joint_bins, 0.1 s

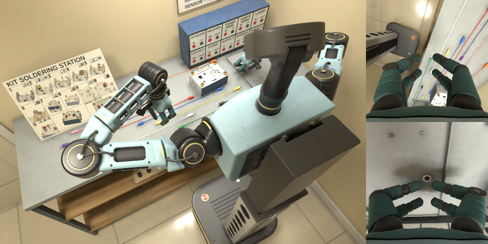R joints 74 61 -90 97 73 -69 -49, 513 -311 17, 17 -1 -98, 4 100 0, 13, tips 18 -15 109, 19 15 109, -19 15 109, -19 -15 109. L joints 141 77 -121 143 -68 94 83, 295 239 221, 0 0 -100, 94 34 0, 21, tips 18 18 131, 19 -19 131, -19 -19 131, -19 19 131. Torso joints 668. Base. Camera -211 353 963, 51 -20 -84, -43 -90 -5

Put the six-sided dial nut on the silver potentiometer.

131 128 124 128 129 130 129 31 128 128 128 128 128 128 128 128 128 128 128 128 128 128 128 128 128 128 128 49 128 128 128 128 128 128 128 128 128 128 128 128 128 128 128 128
